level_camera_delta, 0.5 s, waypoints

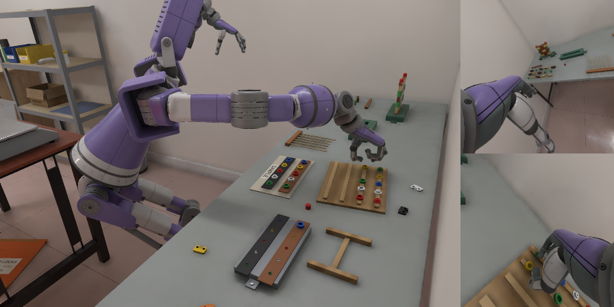R 394 502 932, 0 100 0, 99 0 -12, 12, tips 18 28 107, 17 66 108, 6 43 74, -10 40 66. L -15 232 1539, 0 100 0, -99 0 -13, 96, tips 15 12 123, 21 -106 124, 4 -106 125, -13 -107 122. Camera 541, -3 43 90, 100 6 0

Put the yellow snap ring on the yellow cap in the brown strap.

R502527507500500500499t499500500i500500500m500500500r500500500 L500500500
